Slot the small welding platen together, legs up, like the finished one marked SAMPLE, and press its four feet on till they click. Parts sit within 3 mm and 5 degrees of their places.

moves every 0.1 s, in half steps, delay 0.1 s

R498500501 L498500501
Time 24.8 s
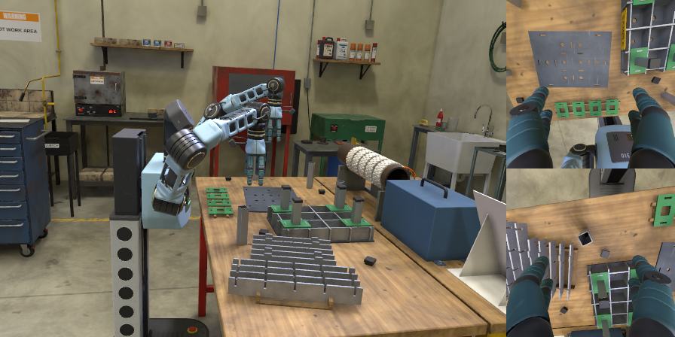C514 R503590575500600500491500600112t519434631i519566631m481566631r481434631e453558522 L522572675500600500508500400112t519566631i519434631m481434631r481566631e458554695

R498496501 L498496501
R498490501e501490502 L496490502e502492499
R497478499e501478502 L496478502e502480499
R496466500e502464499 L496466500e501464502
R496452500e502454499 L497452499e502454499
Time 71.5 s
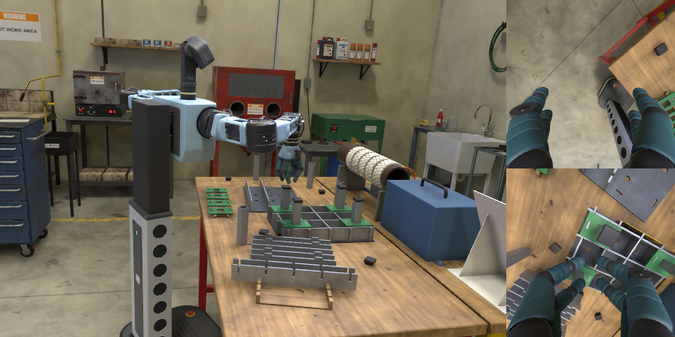C514 R539601607502600503576497565014t519485631i519515631m481516631r481485631e500548537 L407594781500600500585500448112t519566631i519434631m481434631r481566631e347546734

R528502349496468502500
R522506347496468502500
R520512346496468502500e412492482
R514520349497468499500e419498488
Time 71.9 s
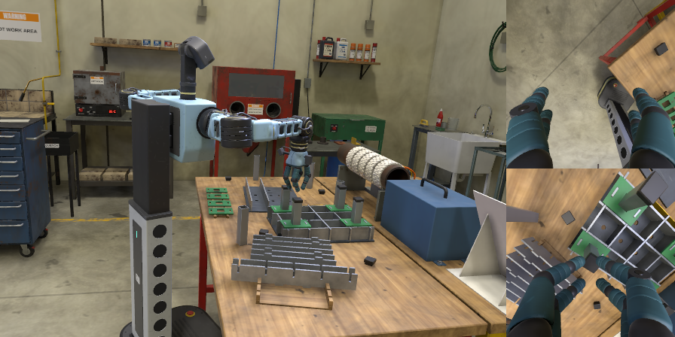C514 R543601583501600502563497578014t519485631i519515631m481516631r481485631e483545532 L407594781500600500585500448112t519566631i519434631m481434631r481566631e347546734

R511530351497468499500
R504536352497468499500
R500540352497468499500
R494540352497468499500
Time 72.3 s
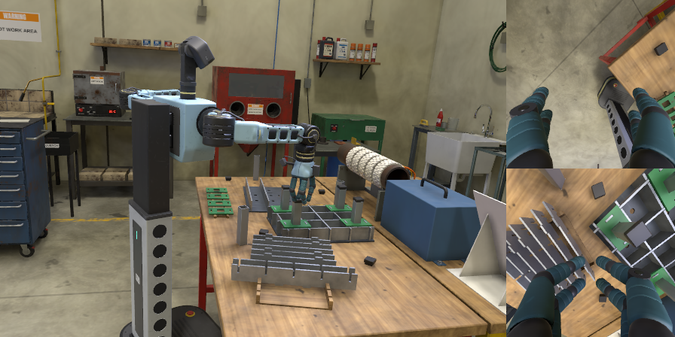C514 R545605563501600503550497586014t519485631i519515631m481516631r481485631e475545531 L407594781500600500585500448112t519566631i519434631m481434631r481566631e347546734

R489540352496468500500e467506500
R485540352496468500500
R481540354496468500500
R475542355496468500500
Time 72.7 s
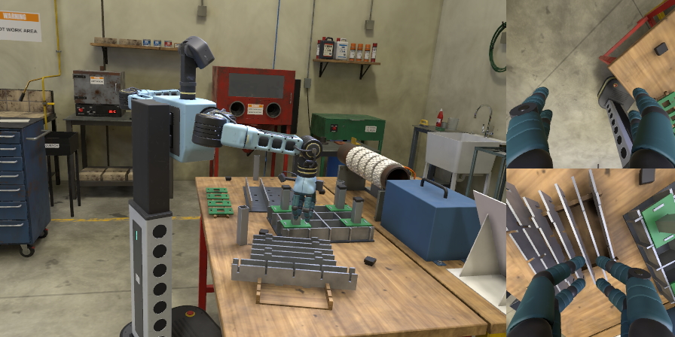C514 R544612539500600502534498594014t519485631i519515631m481516631r481485631e469545531 L407594781500600500585500448112t519566631i519434631m481434631r481566631e347546734

R469542357496468500500
R466540363497468499500
R465540375497470499500
R469544399497476499500
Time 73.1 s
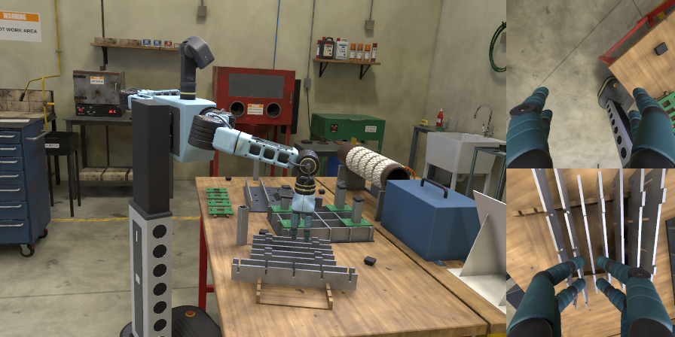C514 R540618517500600502517498599014t519485631i519515631m481516631r481485631e467547531 L407594781500600500585500448112t519566631i519434631m481434631r481566631e347546734

R476548427496484500500
R486548458
R491540477496496502500
R497526490
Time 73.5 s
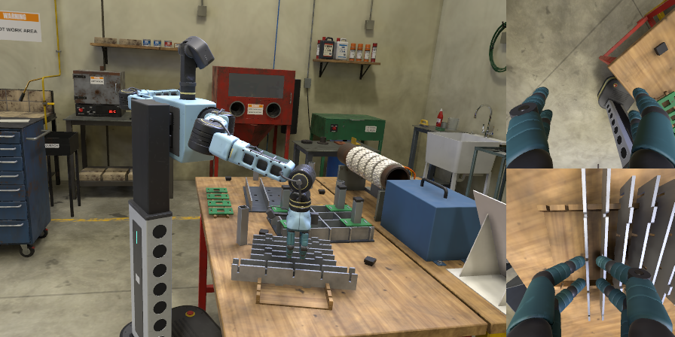C514 R535625503500600502506498600014t519485631i519515631m481516631r481485631e468550531 L407594781500600500585500448112t519566631i519434631m481434631r481566631e347546734

hold
hold
hold
hold
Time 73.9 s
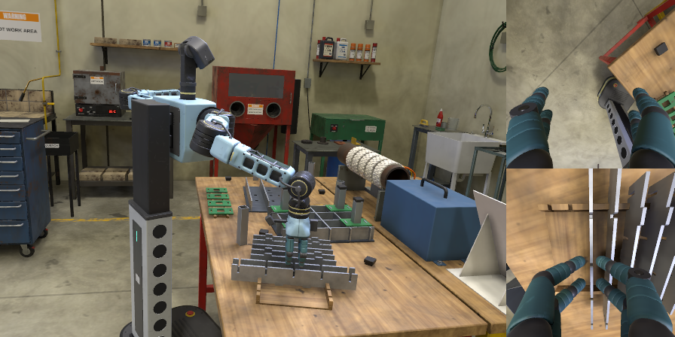C514 R535629502500600501505499600014t519485631i519515631m481516631r481485631e469551531 L407594781500600500585500448112t519566631i519434631m481434631r481566631e347546734

hold
hold
R500502504
hold
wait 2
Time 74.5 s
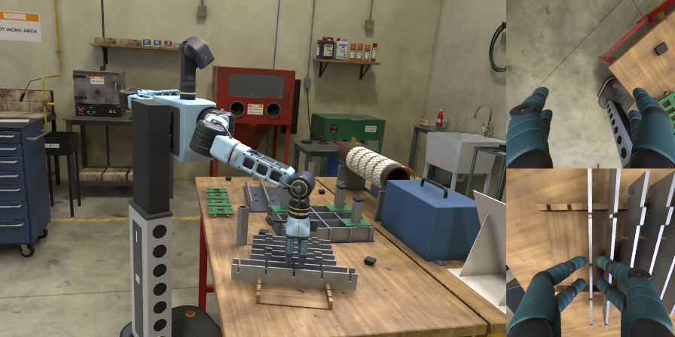C514 R535629502500600501505500600014t519485631i519515631m481516631r481485631e468551531 L407594781500600500585500448112t519566631i519434631m481434631r481566631e347546734

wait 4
R501512502499498498500
R503524501
R503534501e503522501
R500536500t500504500i500496500m500496500r500504500e504522500
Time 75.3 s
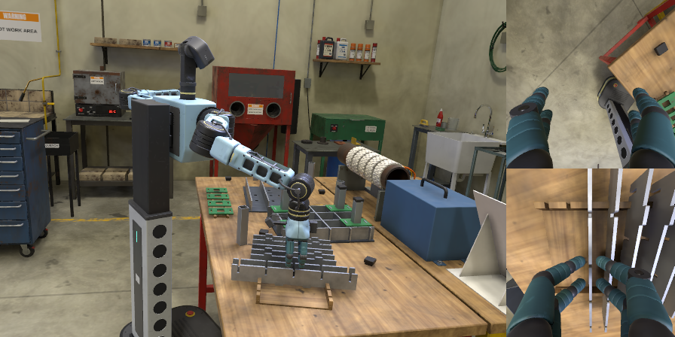C514 R535631502500600500505500600014t519485631i519515631m481516631r481485631e469552531 L407594781500600500585500448112t519566631i519434631m481434631r481566631e347546734

R500534500e506518499 Le500496500
R500532500t500504500m500496500r500505500
Rt500504500i500496500m500496500r500505500
R500512500t500504500i500496500m500496500r500505500
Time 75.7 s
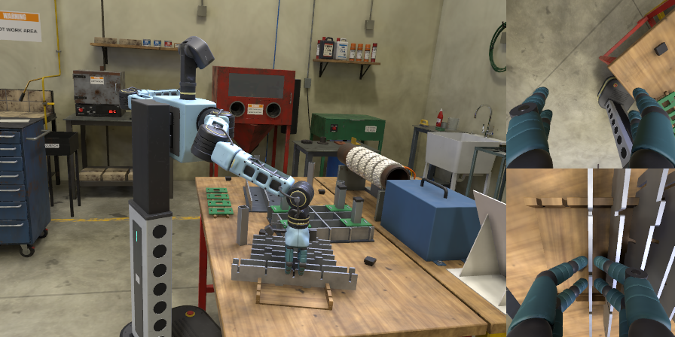C514 R535637502500600500504500600006t519489631i519512631m481512631r481489631e470555531 L407594781500600500585500448112t519566631i519434631m481434631r481566631e347546734

Rt500504500m500496500r500505500
Rt500499500i500501500m500496500r500499500
Rt500509496i500486493m500486493r500515493
Rt500519489i500471482m500472482r500529481
Rt500527482i500462471m500463470r500539469
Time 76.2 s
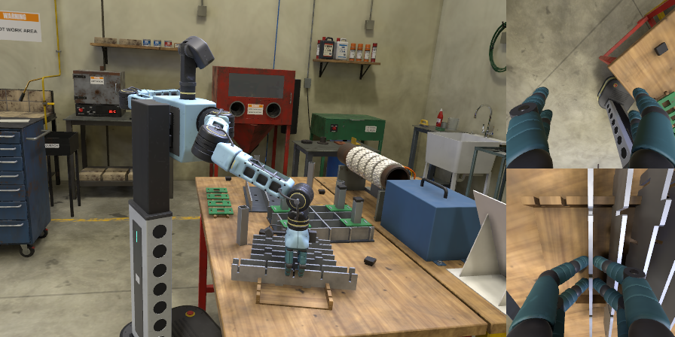C514 R535638502500600500504500600002t519491631i519509630m481509631r481491631e470555531 L407594781500600500585500448112t519566631i519434631m481434631r481566631e347546734

Rt500525483i500464472m500464471r500537470 L500500500
Rt500524484m500464472r500537471
R499494503
R499480503
R499460503
R500426504500502500500
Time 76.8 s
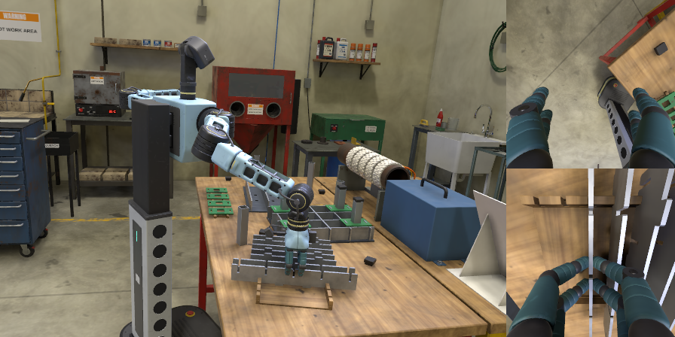C514 R535638502500600500504500600000t519493629i519508630m481507630r481493630e470555531 L407594781500600500585500448112t519566631i519434631m481434631r481566631e347546734

R498400514500504500500
R498380538500508500500
R498380565500512500500
R498392594500518500500
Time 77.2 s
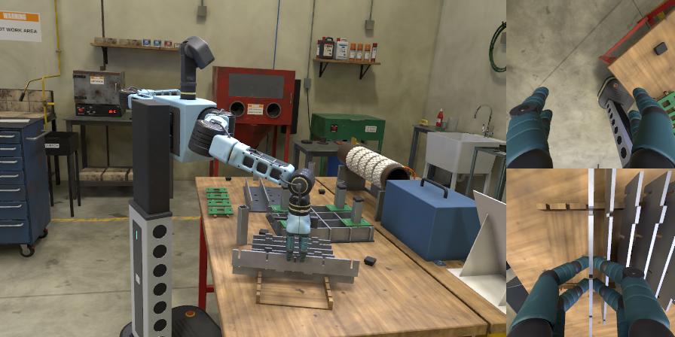C514 R536625504500600500506500600000t519493629i519508630m481507630r481493630e466550531 L407594780500600500585500448112t519566631i519434631m481434631r481566631e347546734

R500410615500522500500e466470507
R500424629503526501500
R500430633503528501500
R500432635503528501500
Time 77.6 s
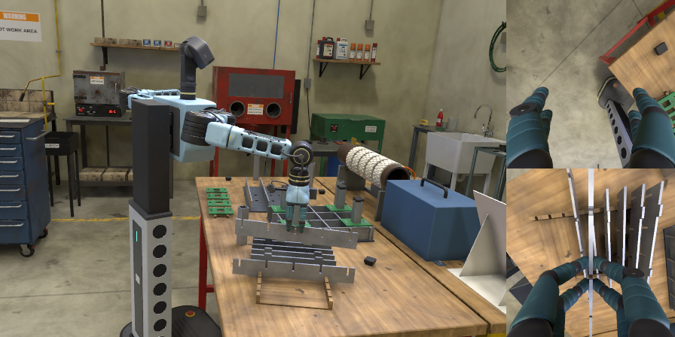C514 R536610520501600499517501599000t519493629i519508630m481507630r481493630e460544532 L407594781500600500585500448112t519566631i519434631m481434631r481566631e347546734

R499434636503528501500
R500440640503528501500
R499448642504530500500
R500460644504530500500e533496495
